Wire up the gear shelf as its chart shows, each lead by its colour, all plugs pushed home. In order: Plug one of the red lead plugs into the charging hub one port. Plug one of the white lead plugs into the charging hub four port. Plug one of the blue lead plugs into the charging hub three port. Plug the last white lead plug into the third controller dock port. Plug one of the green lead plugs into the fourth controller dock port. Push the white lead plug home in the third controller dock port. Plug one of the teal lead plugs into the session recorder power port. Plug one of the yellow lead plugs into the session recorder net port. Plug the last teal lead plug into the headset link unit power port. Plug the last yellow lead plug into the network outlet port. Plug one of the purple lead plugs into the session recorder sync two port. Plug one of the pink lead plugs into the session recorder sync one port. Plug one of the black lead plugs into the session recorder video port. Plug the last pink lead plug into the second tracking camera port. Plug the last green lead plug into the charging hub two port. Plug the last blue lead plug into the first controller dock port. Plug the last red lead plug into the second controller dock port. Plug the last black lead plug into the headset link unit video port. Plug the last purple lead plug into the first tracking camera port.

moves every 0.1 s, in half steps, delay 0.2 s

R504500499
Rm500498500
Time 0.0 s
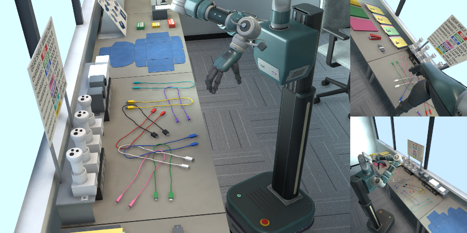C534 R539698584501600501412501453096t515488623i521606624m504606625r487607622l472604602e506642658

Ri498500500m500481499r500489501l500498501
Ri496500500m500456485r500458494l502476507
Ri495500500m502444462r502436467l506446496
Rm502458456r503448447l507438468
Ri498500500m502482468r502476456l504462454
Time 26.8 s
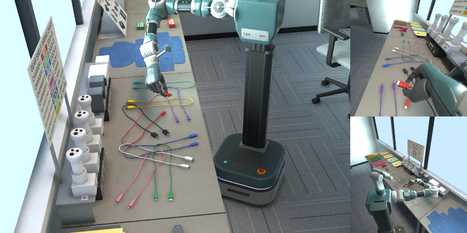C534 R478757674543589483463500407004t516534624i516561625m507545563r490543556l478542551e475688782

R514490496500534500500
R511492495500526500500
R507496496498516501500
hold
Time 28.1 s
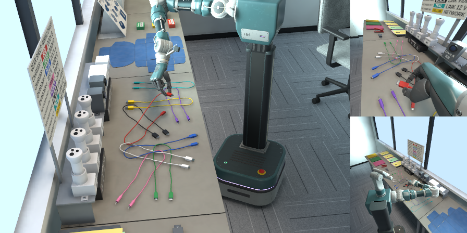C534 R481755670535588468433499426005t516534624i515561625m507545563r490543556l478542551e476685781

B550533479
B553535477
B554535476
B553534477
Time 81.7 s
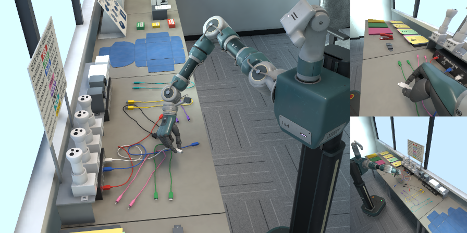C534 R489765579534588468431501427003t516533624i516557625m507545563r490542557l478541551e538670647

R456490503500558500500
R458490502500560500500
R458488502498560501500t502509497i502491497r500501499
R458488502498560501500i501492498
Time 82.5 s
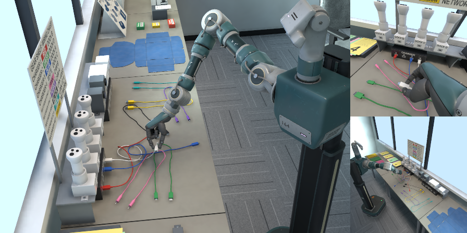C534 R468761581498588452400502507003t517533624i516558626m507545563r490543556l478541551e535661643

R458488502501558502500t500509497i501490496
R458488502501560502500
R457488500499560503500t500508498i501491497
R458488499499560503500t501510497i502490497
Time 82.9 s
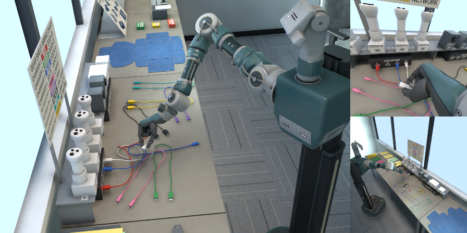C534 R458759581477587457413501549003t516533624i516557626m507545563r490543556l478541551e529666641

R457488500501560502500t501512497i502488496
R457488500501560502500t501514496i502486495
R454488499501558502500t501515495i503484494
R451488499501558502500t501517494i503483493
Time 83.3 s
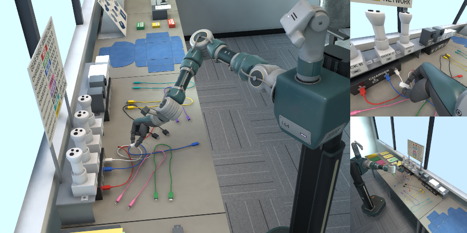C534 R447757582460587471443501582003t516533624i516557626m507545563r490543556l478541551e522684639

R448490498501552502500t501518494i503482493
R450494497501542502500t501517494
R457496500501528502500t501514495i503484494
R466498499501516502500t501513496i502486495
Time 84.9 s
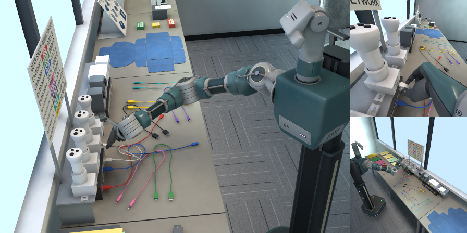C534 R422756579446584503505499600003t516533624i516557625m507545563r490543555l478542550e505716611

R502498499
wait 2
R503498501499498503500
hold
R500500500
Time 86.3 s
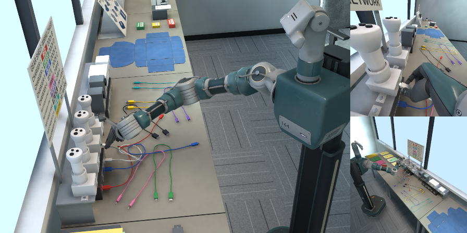C534 R421756580445584503504500600003t515534624i516558626m507545563r490543556l478541551e505717610

hold
Rt505519493i504480491
R499496498t505520493i504478491
R496496498499502503500t505521492
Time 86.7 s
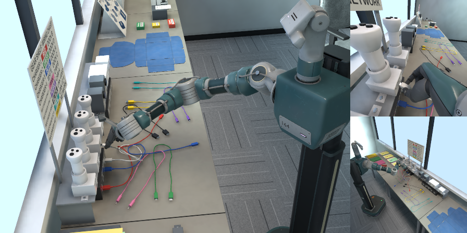C534 R421756580445584503504499600002t515534624i516557625m507545563r490543556l478541551e505717610

R495496496499504503500i502477490
R496496498500504500500
R496496501e494494494
R496496501t507521492i504478490
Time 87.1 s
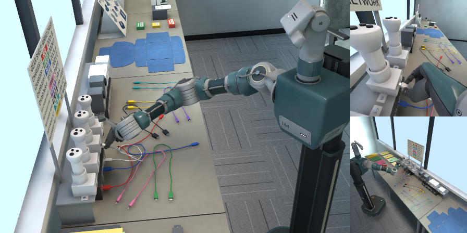C534 R421756579445583503506500600002t514535624i517557626m507545563r490543556l478541551e505717609

R494496499
R493496500
R493496500499500503500
hold
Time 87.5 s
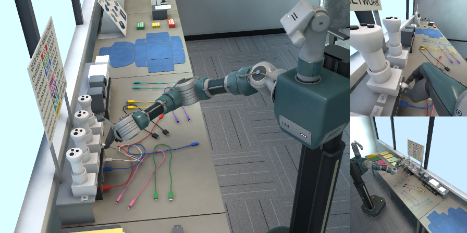C534 R420756579446584504507499600001t513535623i516557626m507545563r490543556l478541551e504717608

Rt506518494i503480492
Rt506520493i503479491
R503496501i502478490
R512498499
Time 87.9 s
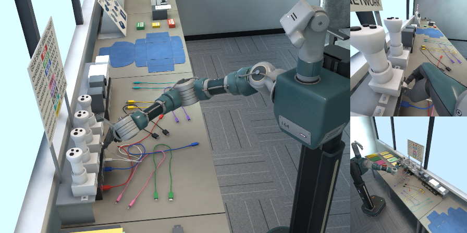C534 R419756579445583504507500600002t516534624i518557626m507545563r490543556l478541551e504716608

R529500500500498500500t505519493i502481492
R527500501500496500500t503518494i503483493
R514498503500496500500t501511496i502490496l501501499
Rt498508498i501493498
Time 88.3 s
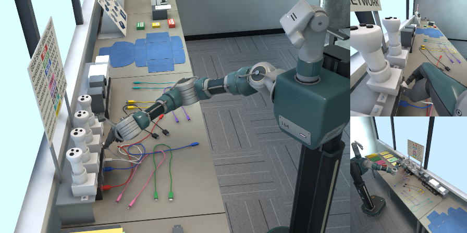C534 R422756579445583503506500600002t519533624i516556625m507545563r490543556l478541551e505716610

R503498501
Rt498507498i501492497
hold
R504498499500498500500
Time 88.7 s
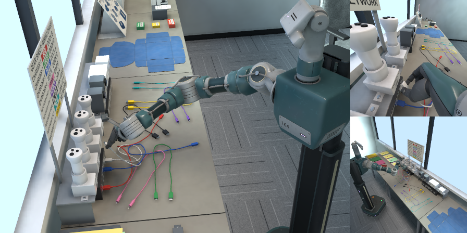C534 R423756579445583502504500600003t518533624i516558626m507545563r490543555l478542550e506716612

R515498497500488500500
R532498493500474500500
R548504492502460499500
R555512492501450497500
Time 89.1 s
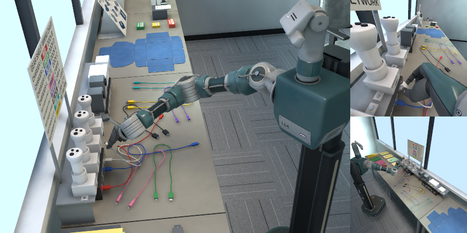C534 R424756579445584501501500600003t518533624i516557625m507545563r490543555l478542550e506715614

R559520492501448497500
R558522490501448497500t500510497i502490497l500499501
R557524488501446497500t499509497i501491497
R558522490501446497500t499510497i501490497
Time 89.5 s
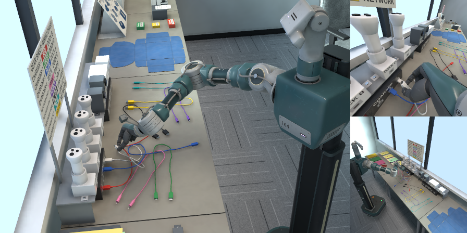C534 R435759577449584483468499595003t518533624i516557625m507545563r490543555l478542550e514706628

R558522490502448496500t500511497i502488496
R558522490502448496500t500513496i502486495
R557522488502446499500t501515495i503484494
R557520488502446499500t500517494i503483493
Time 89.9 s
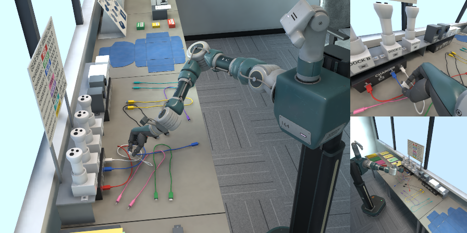C534 R447764574461586466434500575003t517533624i516557625m507545563r490543556l478541551e521690637

R557520488503448498500t500518494i503482493
R555522489503448498500
R555520489502446499500t500513496i502486495
R555520489502446499500t500514496
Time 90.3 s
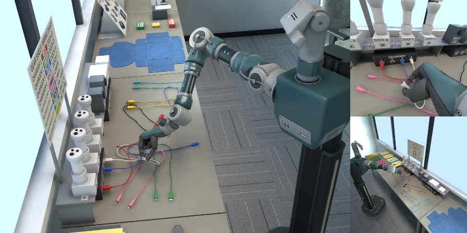C534 R460769572478587455410500544002t517533624i516557625m507545563r490543556l478541551e524677640

R554520488502448499500t500515495i503483493
R556520487502448499500t500514495i502485494
R556518487503446501500t500509497i502490496l500501500
R553518486503448501500t500507498i501492497e516518513
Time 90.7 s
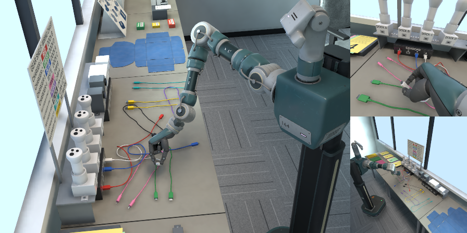C534 R472774569497587452400500506003t517533624i516557626m507545563r490543556l478541551e526672640

R541514489503460501500e516522513
R527508489501474502500t501508498l501500500e511518509
R519504492500482500500e510516508
R516504492500486500500e511514509
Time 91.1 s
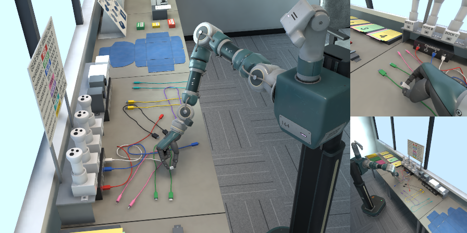C534 R484778568514588455404500471003t516532624i516557625m507545563r490543556l478542551e529674642

R516504492501486502500e510518508
R517504493502486499500e514522510
R516504492502486499500e520526516
R518506491501484502500e523536516
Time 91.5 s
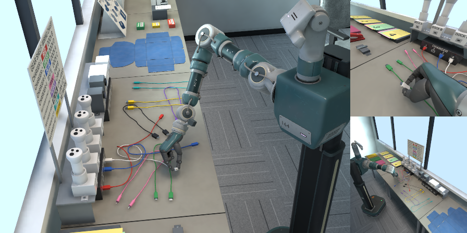C534 R488779567519589458409500459003t516532624i516557625m507545563r490543556l478542551e531677644

R519508489501482502500
R521510488500482500500
R521512488500482500500
R519512489500484500500
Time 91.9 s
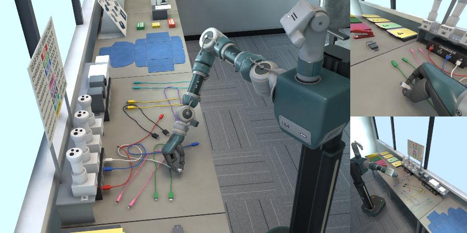C534 R491781566524589461414500448003t516532624i516557625m507545563r490543556l478542551e535683647

R517516493500488500500
R511516495500492500500
R505510497
hold
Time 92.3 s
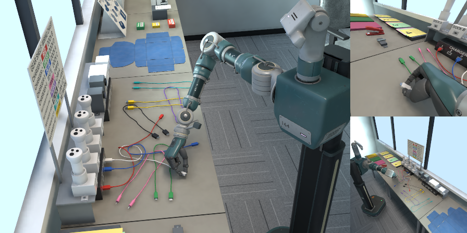C534 R495785565528589464421501439004t516532624i516557625m507545563r490543556l478542551e535687647

R503498501501500502500
R503498501
hold
hold
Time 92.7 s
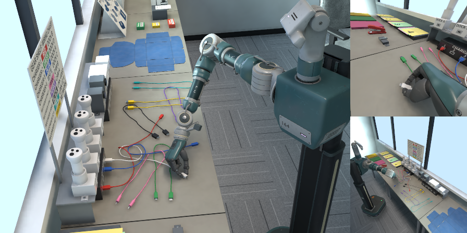C534 R495787565529589465422500437004t516532624i516557625m507545563r490543556l478542551e535689646

Rt501506499i501495499e494494499
Rt500501500i500499500
Rt500499500i500501500
R502496499t500498500
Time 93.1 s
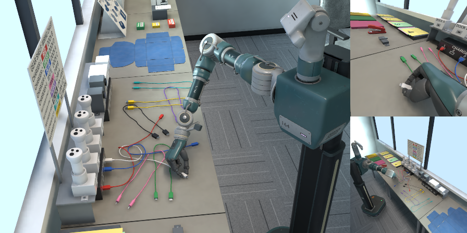C534 R495787565529589465422500437004t516532624i516557625m507545563r490543556l478542551e534688646

Rt500498500i500502500
R503490501t500498500i499503500
R497470509t500494500i499508500m500500502r500499502l500499501
R491456516t500496500m500497504r500496504l501498505
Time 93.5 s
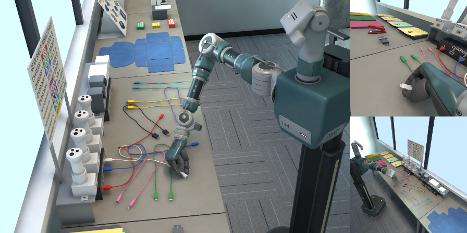C534 R495787565529589465422500437007t515530625i516559625m507545563r490543556l478542551e534687646

R494466513t500498500m500499507r500499505l500499503
R499486503i500502500m500500504r500499503l500498506
Ri500501500m500500503r500501505l500499504
Rm499501504
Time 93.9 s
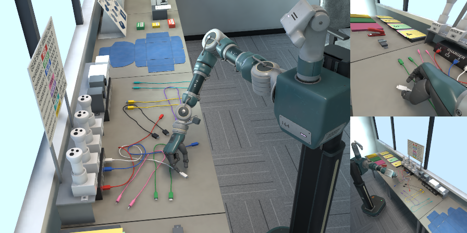C534 R494780568528589465422500438014t515526625i515566626m507543567r490540559l478540554e538684648

Rl501500502
Rm499501504r500500502
Rm500500502
R502498496m500500502r500499501
